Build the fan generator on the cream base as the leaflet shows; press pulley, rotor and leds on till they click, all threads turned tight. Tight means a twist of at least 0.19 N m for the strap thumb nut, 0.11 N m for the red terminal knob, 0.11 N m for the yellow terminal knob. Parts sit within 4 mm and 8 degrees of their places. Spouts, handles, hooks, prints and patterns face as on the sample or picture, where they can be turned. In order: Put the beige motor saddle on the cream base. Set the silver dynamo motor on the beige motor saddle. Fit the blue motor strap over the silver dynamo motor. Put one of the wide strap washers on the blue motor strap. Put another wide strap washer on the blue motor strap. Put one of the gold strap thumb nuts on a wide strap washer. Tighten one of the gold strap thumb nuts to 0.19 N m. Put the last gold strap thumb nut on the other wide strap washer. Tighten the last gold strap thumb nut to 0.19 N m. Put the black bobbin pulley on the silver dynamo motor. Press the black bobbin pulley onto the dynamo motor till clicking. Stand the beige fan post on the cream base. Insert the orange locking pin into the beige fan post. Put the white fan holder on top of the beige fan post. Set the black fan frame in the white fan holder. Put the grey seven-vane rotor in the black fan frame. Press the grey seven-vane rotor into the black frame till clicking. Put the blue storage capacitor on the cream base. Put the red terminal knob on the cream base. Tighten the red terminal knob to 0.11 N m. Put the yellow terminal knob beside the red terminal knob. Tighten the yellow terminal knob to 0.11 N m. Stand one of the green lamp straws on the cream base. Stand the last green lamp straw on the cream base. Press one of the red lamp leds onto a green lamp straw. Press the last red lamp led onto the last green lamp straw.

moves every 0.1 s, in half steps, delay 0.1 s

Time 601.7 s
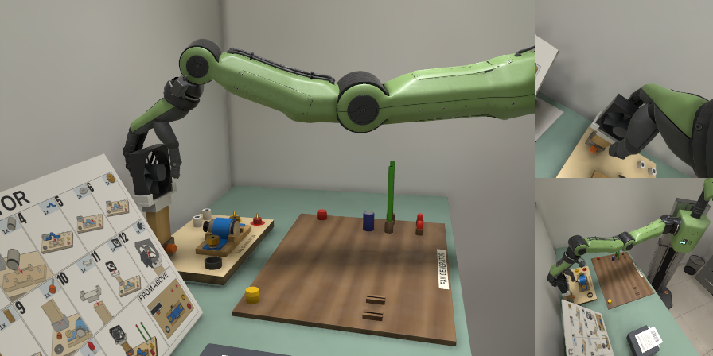C515 R443558471500600500405500532063t515508624i521585625m504585625r488585622e538529465

Ri500498500
Rt500499500i500501500m500502500r500502500
Rm500502500
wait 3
R502498498500500500500
R504498499
hold
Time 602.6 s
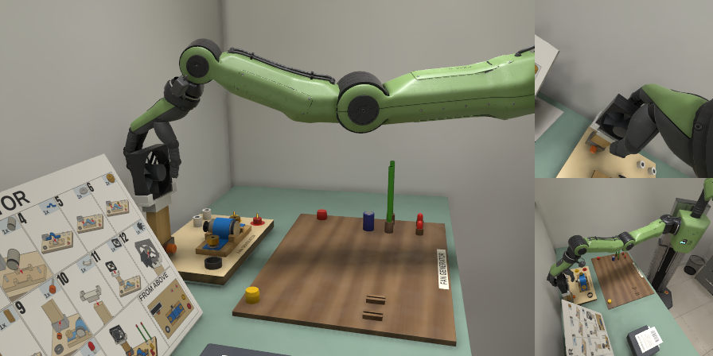C515 R444558471501600500405501532064t515507624i521586625m504586625r488587622e538529465

R502500498500500500500
hold
Rt500509500i500492500m500492500r500492500
R500500500t500513500i500488500m500488500r500489500
Rt500512500i500488500m500488500r500488500
Rt500504500i500498500m500499500r500494500
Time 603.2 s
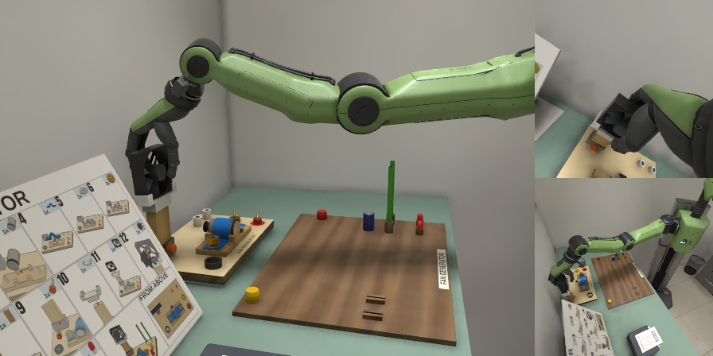C515 R444558470501600500405501532042t515518624i521575625m504576625r488577622e538529465

Rt501521496i500489498m500495499r500495500
Rt504539486i500477494m500488497
Rt506549475i499469489m501482495r500496500
Rt505539480i499472490m501487496
Rt502520493i500485497m500493498r500499500
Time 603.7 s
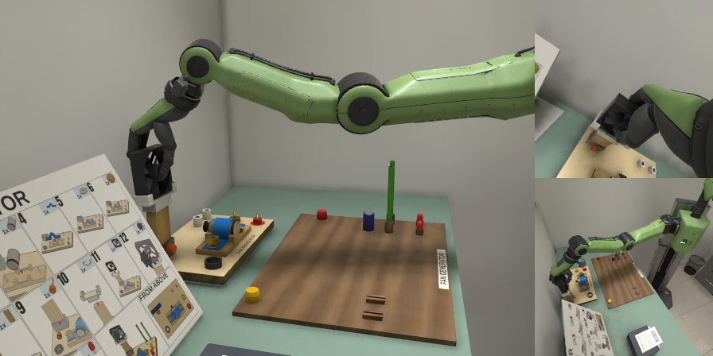C515 R444558470501600500405501532027t516531622i520572625m504572625r488570622e538529465

Rt500498500i501500500m499500500r500502500
Rt500497500i500501500m500502500r500504500
Rt500497500i500503500m500503500r500505500
Rt500497500i500503500m500504500r500505500
Rt500489501i500508500m500508500r500509500
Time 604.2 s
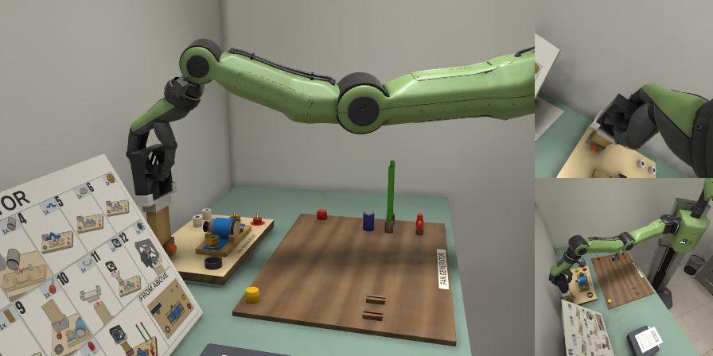C515 R444558470501600500405501532034t516526623i521575625m504576625r488575622e538529465

Rt499485501i500509500m500508500r500510500
Rt499487501m500506500
Rt500492501
hold
Rt500498500
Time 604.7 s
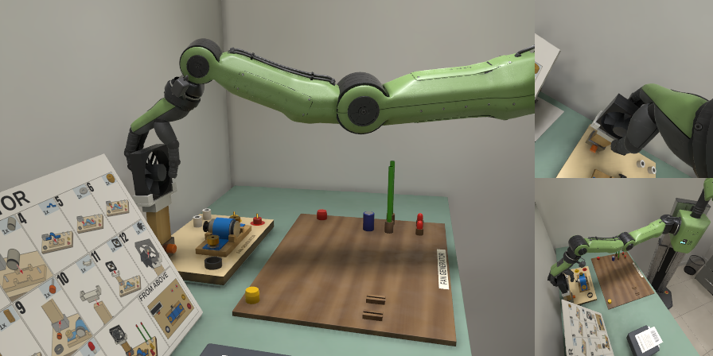C515 R444558470501600500405501532059t515510624i521584625m504584625r488585622e538529465

hold
Rt500497500i500502500m500503500r500502500
hold
Rm500502500
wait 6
Rt500504500i500495500m500496500r500497500
Rt500512500i500488500m500488500r500489500
Ri500488500m500488500r500489500
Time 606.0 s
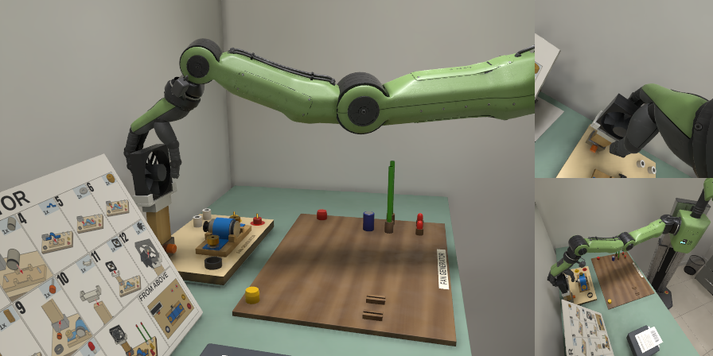C515 R444558470501600500405501532060t515509625i521583625m504584625r488585622e538529465

Rt500511500i500493500m500489500r500488499
Rt500503500i500495500m500495500r500494499
Rt500503500m500497500r500496500
Rt500503499m500499500r500495500
Rt501519495i499490497m500495498
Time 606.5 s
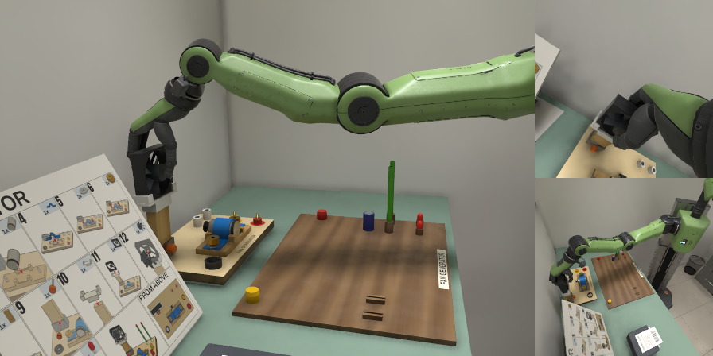C515 R444558471501600500405501532036t515521625i521572625m504572625r488572622e538529465

Rt502525493i499487497m500493498r500497500
Rt501513496i499494498m500499499r500503500
Rt500495501i500505501m500507501r500511500
Rt500483501i500513500m500513500r500515500
Rt500481501i500513500m500513500r500513500
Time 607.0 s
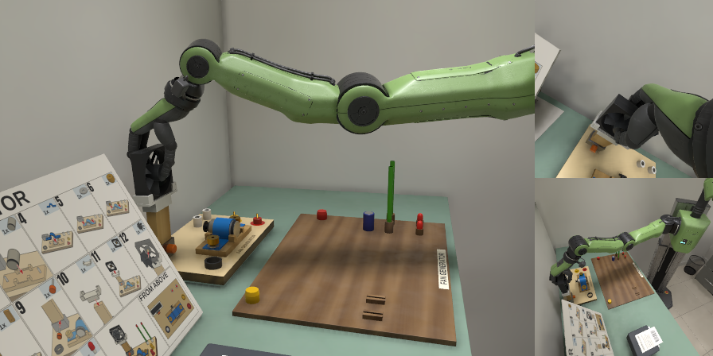C515 R444558471501600500405501532033t515526623i521573625m504575625r488575622e538529465

Rm500508500r500507500
Rt500495500i500503500m500502500
hold
Rt500498500i500502500m500502500r500502500
hold
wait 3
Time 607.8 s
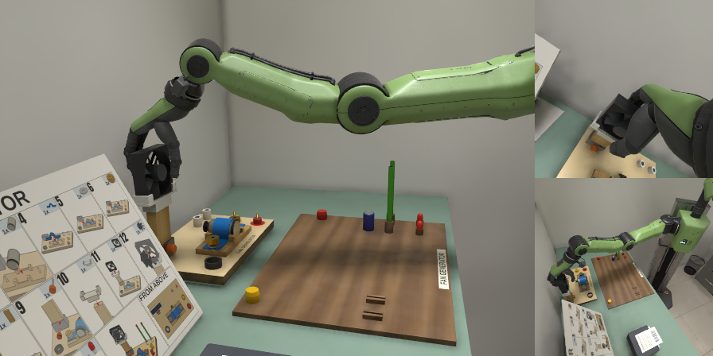C515 R444558470501600500405501532064t515507624i521586625m504587625r487586622e538529465

hold
R502498500t500510500i500491500m500492500r500492500
R500498502t500513500i500487500m500488500r500488500
Rt500513500i500488500m500488500r500488500
Rt500510500i500488500m500488500r500488500
R502502498t500509500i500489500m500488500r500488500
R503506496t500509500i500488500m500488500r500488500
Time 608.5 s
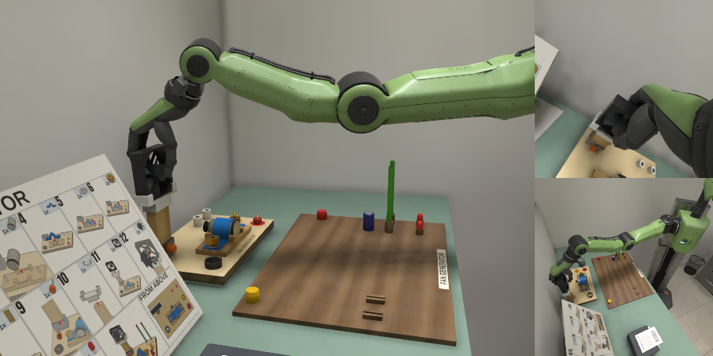C515 R444558471500600500405500532031t515523624i521569625m504569625r487569622e538529465

R503510496t500501500i500499500m500498500r500495500
R503512496500500498500t501513497i500495498m501499499
Rt503533488i499485494m501494496
Rt506547476i499473489m501487494
Rt507549473i499470487m501484493
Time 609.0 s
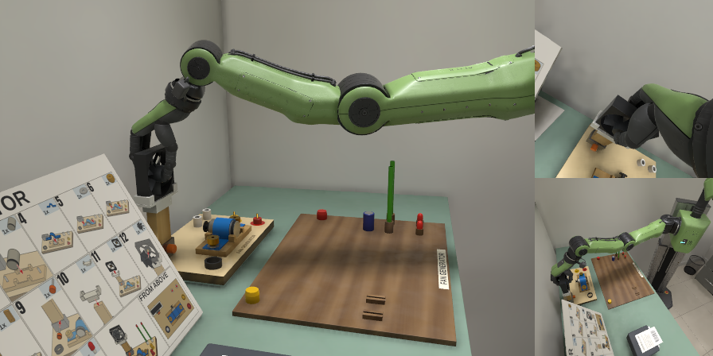C515 R444559470501600501405501532027t515527624i520568625m504569625r487563622e538530465

Rt507549473i500467486m501481493r500498500
hold
hold
R498504500500500500500i500466485
R500500502t506543478i501470488m500483493
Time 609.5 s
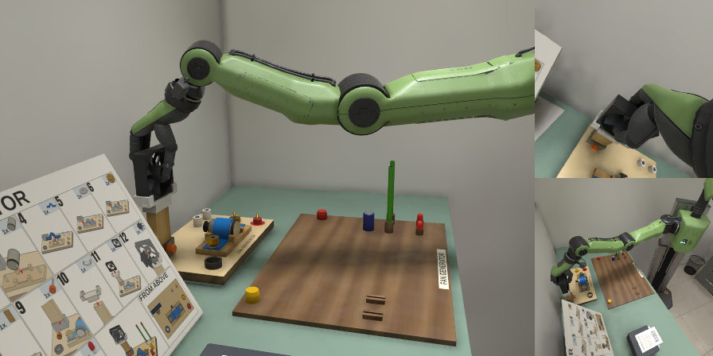C515 R444559470501600501405501532026t515527624i520569625m505569625r487562622e538530465

Rt502520494i500487497m500493498
Rt499500500i499501500m500501500r500501500
Rt500498500i499502500m500502500r500502500
Rt500497500i499503500m500503500r500504500
Rt500497500i499503500m500503500r500505500
